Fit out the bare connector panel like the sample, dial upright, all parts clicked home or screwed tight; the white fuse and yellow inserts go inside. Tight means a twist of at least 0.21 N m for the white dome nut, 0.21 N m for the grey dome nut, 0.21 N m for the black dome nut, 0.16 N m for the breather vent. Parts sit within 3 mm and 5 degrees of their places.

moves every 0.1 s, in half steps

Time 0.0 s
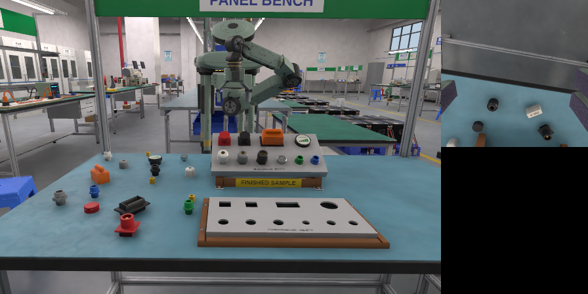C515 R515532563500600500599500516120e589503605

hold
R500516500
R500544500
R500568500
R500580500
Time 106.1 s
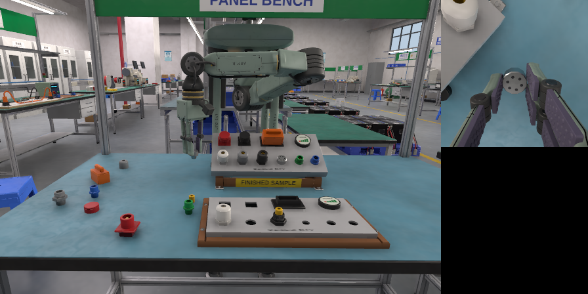C515 R481556454500600501427500431027e569496475

R550490404497462500500
R555490404497462500500
R558494407500462500500
R564496407500462500500
R568496412499462499500
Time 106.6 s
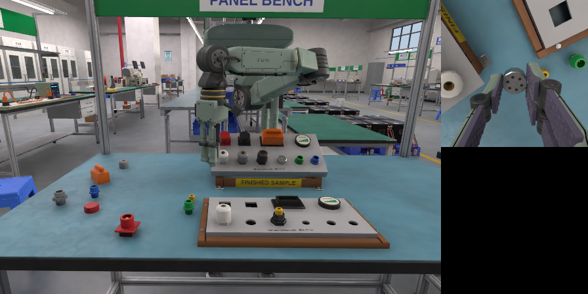C515 R496554428499600501456501410027e572496477

R572498413499462499500
R572500419497464500500
R576504420497462500500
R580506422499462499500
R583510425499462499500
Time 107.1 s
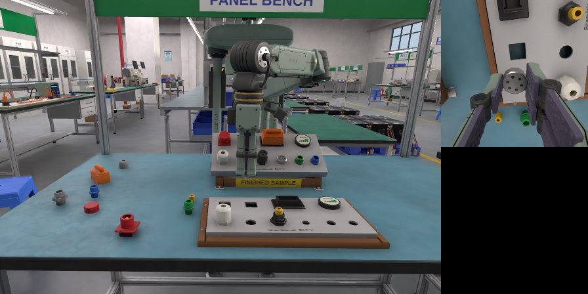C515 R518554406499600501491501400027e573498477

R583514430499462499500
R587520432499462499500
R584528438499464499500
R575540446499466499500
R564546457497468500500
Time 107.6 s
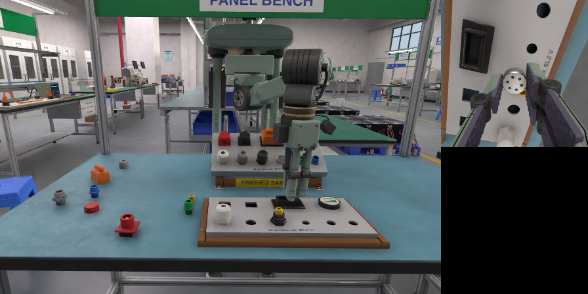C515 R541561389500600501526501403027e571504473

R540544473497478500500
R516534488499490499500
R503518497
hold
hold
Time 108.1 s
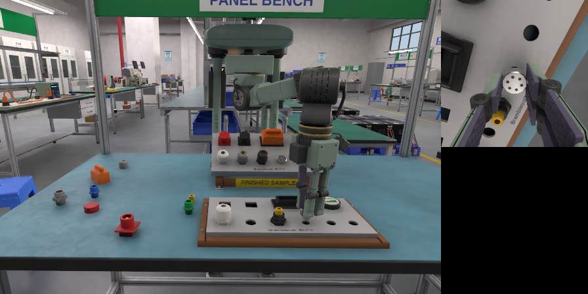C515 R546568385500600500536500407027e571508472

hold
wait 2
R499508499500500500509
R499516499
R500518500
R500514500
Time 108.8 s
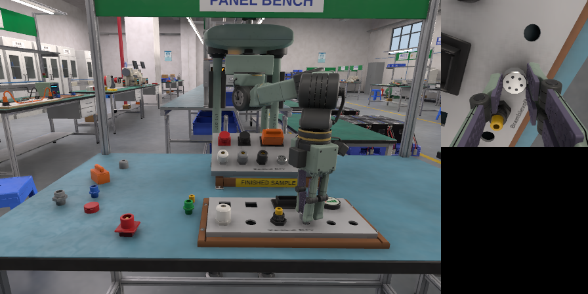C515 R546571385500600500536500407027e571510472

R500508500
hold
hold
R500500500500546500500
R500500500500590500500
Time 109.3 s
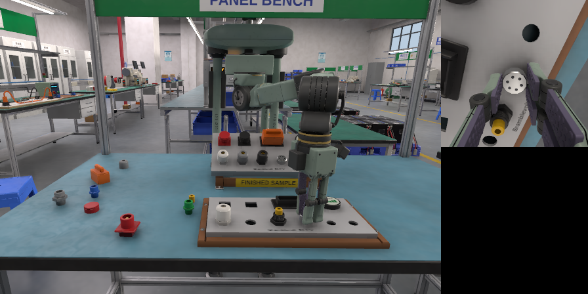C515 R546572385500600500523500403027e571510472

R500500500500604500500
R500500500500606500500
R500500500500606500500
R500500500500606500500
R500500500500608500500
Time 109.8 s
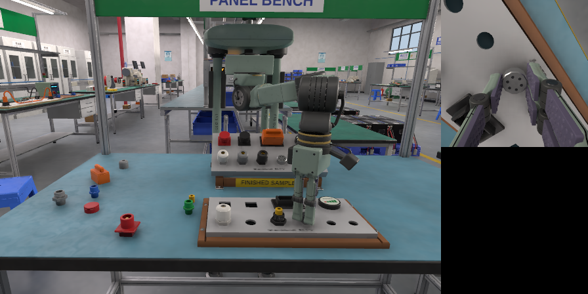C515 R546572385500600500431500428027e571512472

R500500500500608500500
R500500500500608500500
R499500501500610500500
R500500500500608500500
R500500500501606501500
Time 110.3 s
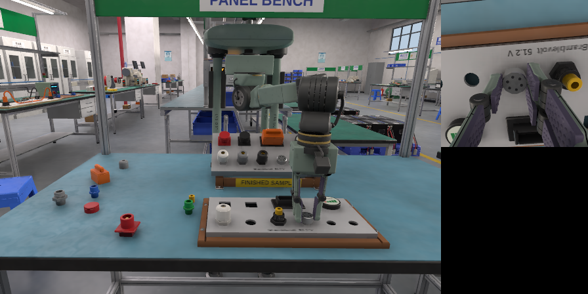C515 R546572385500600500400500510027e572513472

R500500500500608500500
R499500501500608500500
R499500501500606500500
R500500500500606500500
R500500500500608500500
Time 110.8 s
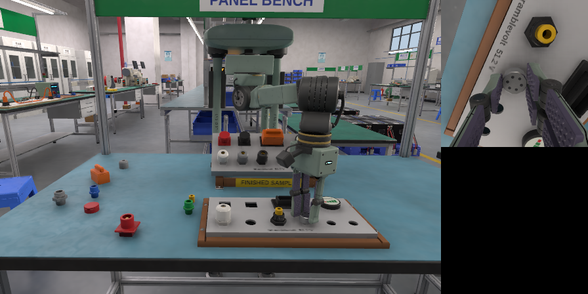C515 R546572385500600500465500594027e572515472

R500500500500606500500
R499500501500606500500
R499500501500608500500
R500500500500606500500
R500500500500608500500
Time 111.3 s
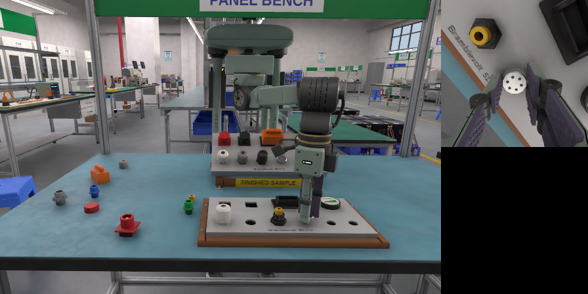C515 R546572385500600500560500580027e572516472

R500500500500608500500
R499500501500608500500
R499500501500608500500
R500500500500600500500
R500500500500562500500
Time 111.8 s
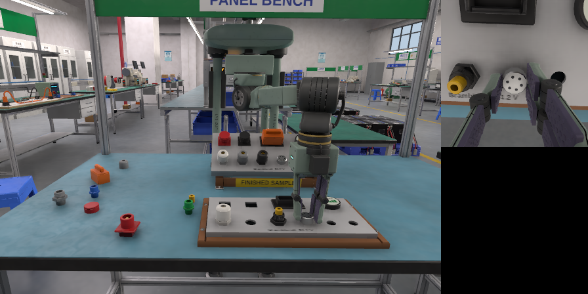C515 R546572385500600500600500494027e572517471

R500500500500524500500
hold
hold
R500500500500498500510
R500500500500488500507
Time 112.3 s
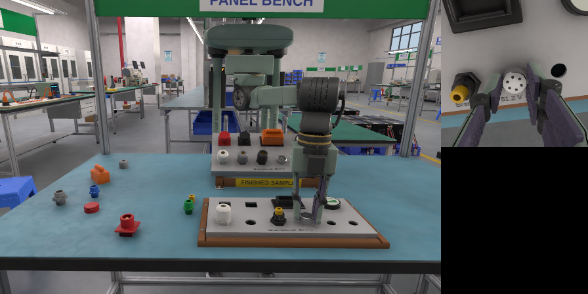C515 R546572385500600500599500484028e572517471

R500500500500452500500
R500500500500416500500
R500500500500400500500
R500500500500398500500
R500500500500398500500
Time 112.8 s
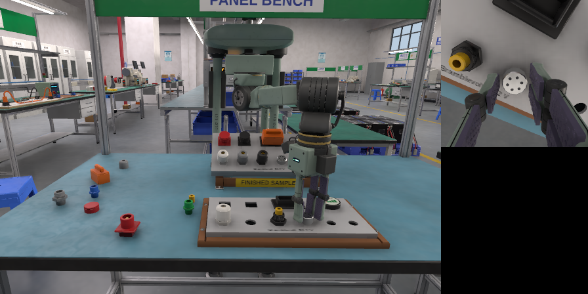C515 R546572385500600500584500554035e572516471

R500500500500398500500
R500502500500398500500
R500502500500396500500
R500502500500396500500
R500500500500398500500
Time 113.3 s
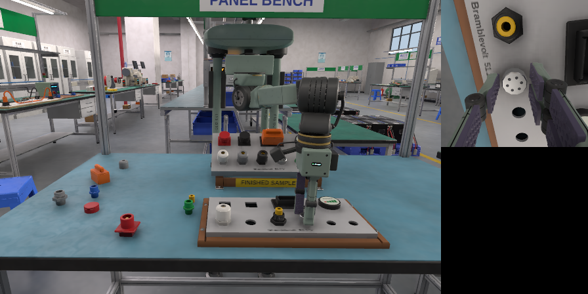C515 R546573385500600500513500599035e572515472

R500500500500398500500
R500500500500396500500
R500500500500398500500
R500500500500398500500
R500500500500398500500
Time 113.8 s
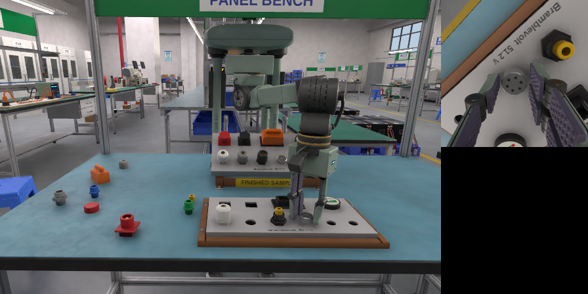C515 R546573385500600500420500559035e572514472

R500500500500396500500
R500500500500398500500
R500500500500396500500e501504501
R500502500500398500500
R500502500500398500500
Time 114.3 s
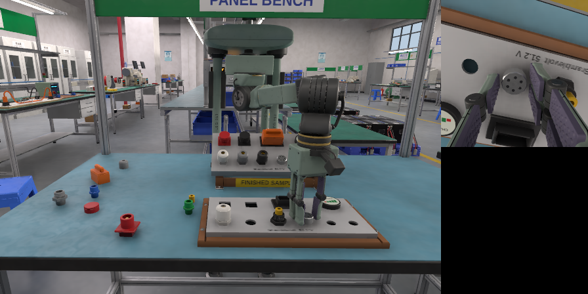C515 R546573385500600500403500476035e572514472

R500500500500398500500
R500500500500396500500
R500500500500396500500
R500500500500398500500
R500500500500396500500
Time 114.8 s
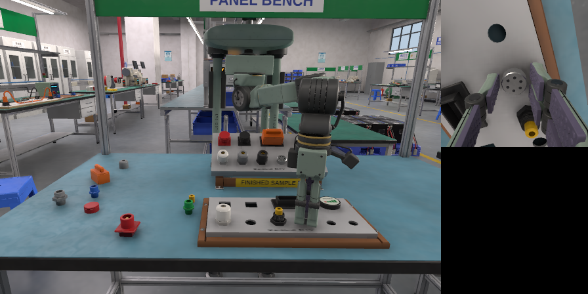C515 R546573385500600500474500403035e572513472

R500500500500398500500
R500500500500396500500
R500500500500396500491
R500502500500396500500
R500502500500406500500
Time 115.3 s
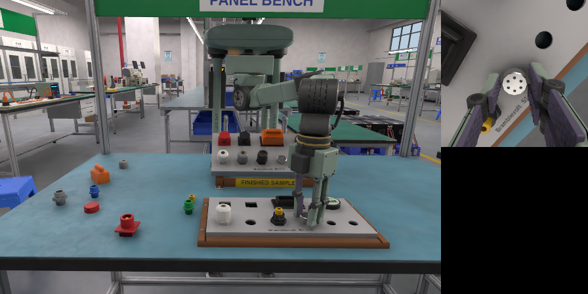C515 R546573385500600500565500424029e571511472

R500500500500442500500
R500500500500490500500
R500500500500544500500
R500500500500584500500
R500500500500600500500
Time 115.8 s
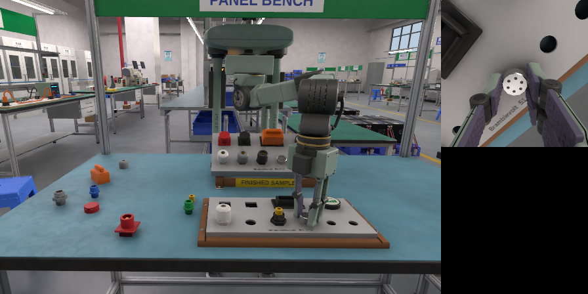C515 R546573385500600500559500420027e571511472

R500500500500604500500
R499500499500604500500
R499500499500606500500
R499500499500604500500
R499500499500602500500
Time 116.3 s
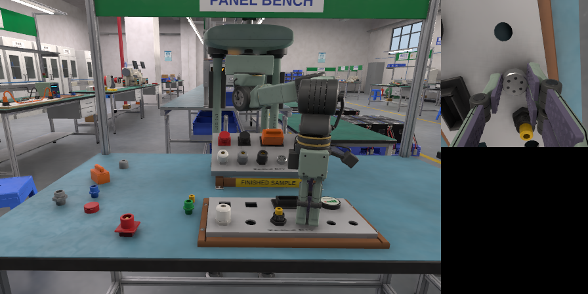C515 R546573385500600500467500406027e572513472

R499500499500604500500
R499500499500604500500
R499500499500602500500
R499500499500604500500
R499500499500604500500
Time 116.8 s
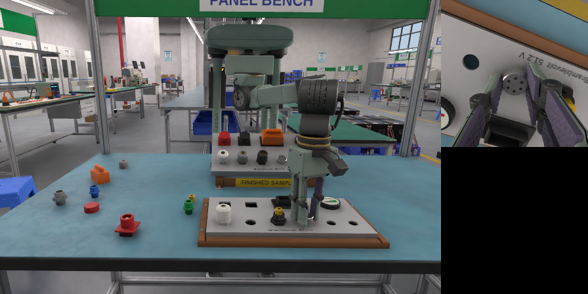C515 R546573385501600500403501474027e572514472

R499500499500604500500
R499500499500604500500
R499500499501602501500
R497500500501602501500
R497500500499604501500
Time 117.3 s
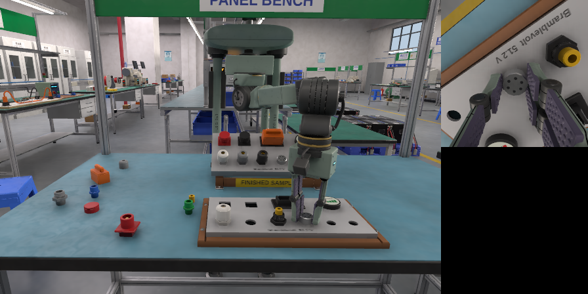C515 R546573385500600501424500565027e571515471

R499500501499606501500
R499500501500604500500
R499500501500604500500
R499500501500604500500
R499500501500604500500
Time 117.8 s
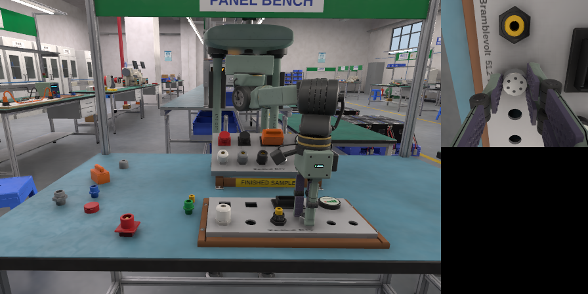C515 R546574385500600500502500600027e572516472

R500500500500602500500
R500500500500606500500
R500500500500604500500
R500500500500602500500
R500500500500604500500
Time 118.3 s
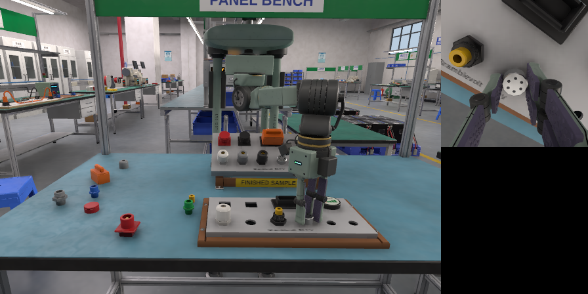C515 R546574385500600500584500555027e572517471

R500500500500604500500
R500500500500596500500
R500500500500562500500
hold
hold
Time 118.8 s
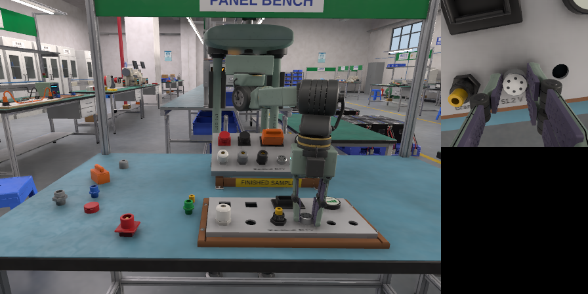C515 R546574385500600500598500483027e572518471

hold
R500500500500498500508
R500500500500488500500
R500500500500452500500
R500500500500416500500
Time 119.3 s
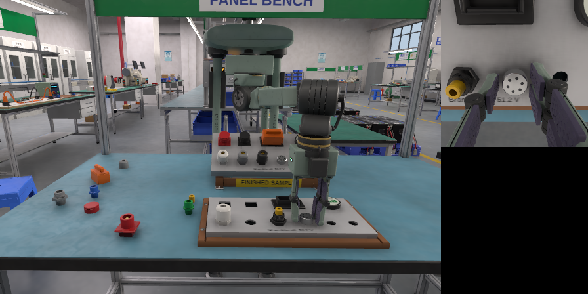C515 R546574385500600500600500507036e572517471

R500500500500400500500
R500500500500396500500
R500500500500398500500
R500500500500398500500
R500500500500398500500
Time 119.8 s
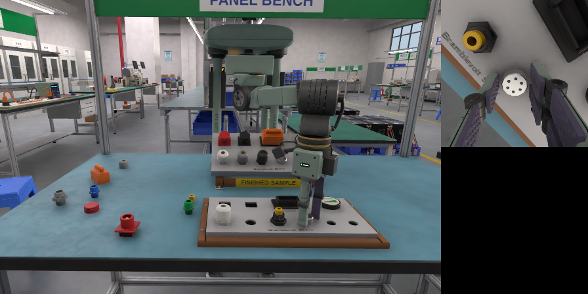C515 R546574385500600500550500586035e572517471

R500500500500396500500
R500500500500398500500
R500500500500396500500
R500500500500396500500
R500500500500396500500
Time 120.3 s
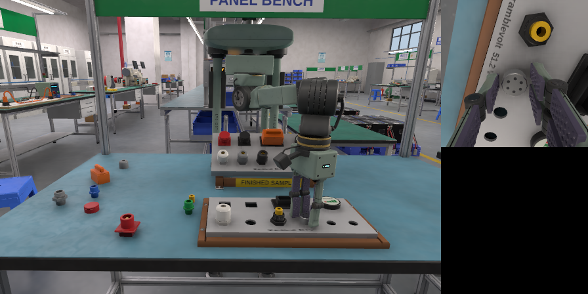C515 R546574385500600500457500590035e572516471

R500500500500396500500
R500500500500398500500
R500500500500398500500
R500500500500396500500
R500498500500398500500
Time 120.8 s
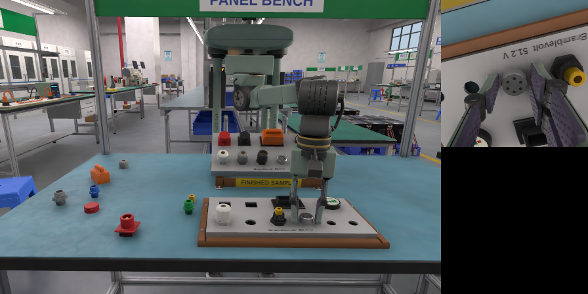C515 R546574385500600500401500516035e572514472

R500498500500396500500
R500500500500396500500
R500502500500398500500
R500500500500396500500
R500500500500396500500
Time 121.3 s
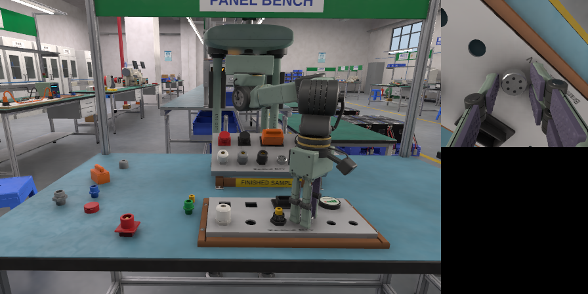C515 R546574385500600500431500427035e572513472

R500500500500396500500
R500500500500396500500e501500501
R500498500500396500500
R500500500500396500500
R500500500500396500500
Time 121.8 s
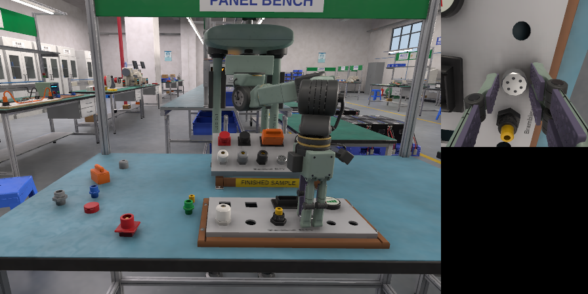C515 R546574385500600500522500403035e571512472

R500500500500398500490
R500500500500398500500
R500500500500406500500
R500500500500444500500
R500500500500490500500
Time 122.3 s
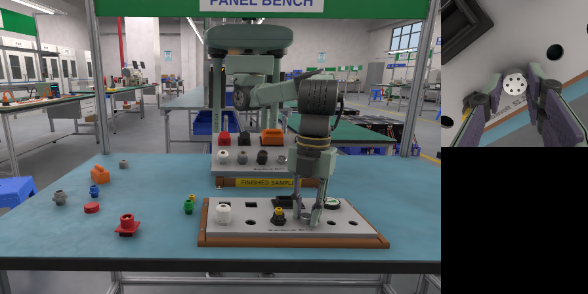C515 R546574385500600500581500442027e571510472

R500500500500544500500
R500500500500584500500
R500500500500600500500
R500500500500602500500
R499500499500602500500
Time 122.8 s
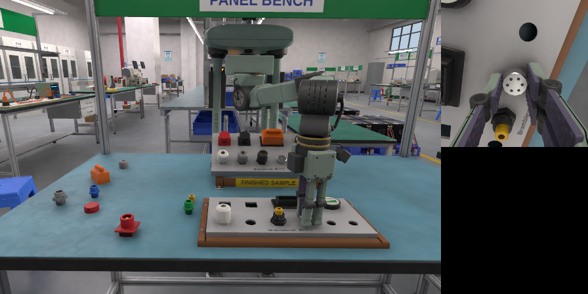C515 R546574385500600500515500401027e571512472

R499500499500604500500
R499500499500604500500
R499500499500604500500
R499500499500602500500
R499500499500604500500
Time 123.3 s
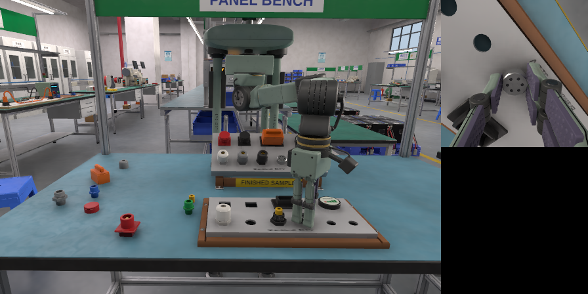C515 R546574385501600500426500432027e572513472

R499500499500606500500
R499500499500602500500
R499500499500604500500
R499500499501606501500
R499500499501602501500
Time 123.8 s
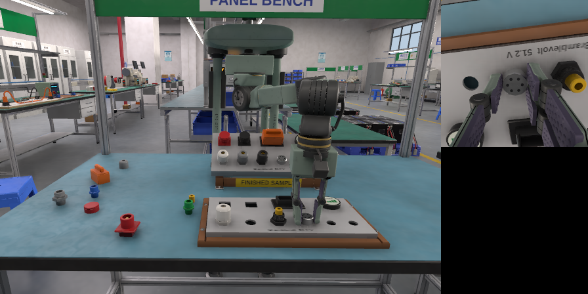C515 R546574385500600501403500522027e572515471

R497500500499602501500
R497500500499604501500
R497500500500604500500
R497500500500602500500
R497500500500606500500
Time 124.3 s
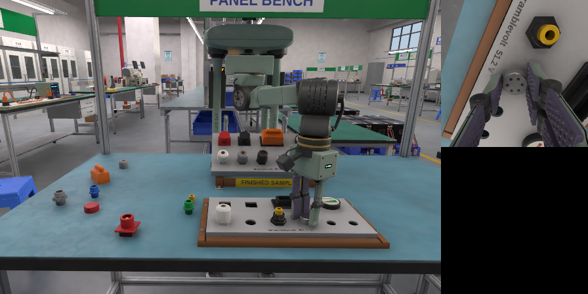C515 R546574385500600500464500593027e572516471

R497500500500604500500
R497500500500602500500
R499500501501602501500
R499500501501606501500
R499500501500604500500
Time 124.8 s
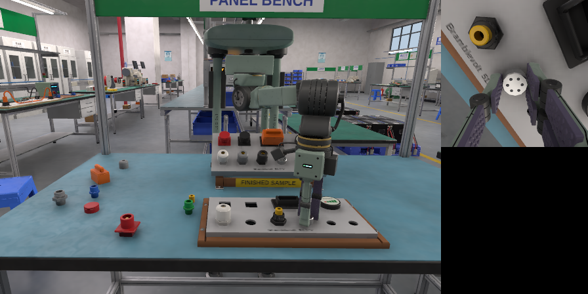C515 R546574385500600500549500587027e572517471

R499500501500602500500
R500500500500604500500
R500500500500604500500
R500500500500602500500
R500500500500596500500
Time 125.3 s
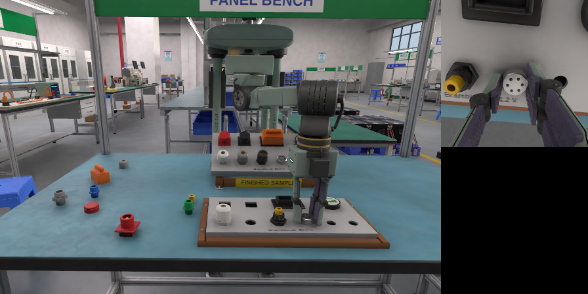C515 R546574385500600500600500500027e572517471

R500500500500560500500
hold
hold
hold
R500500500500496500508
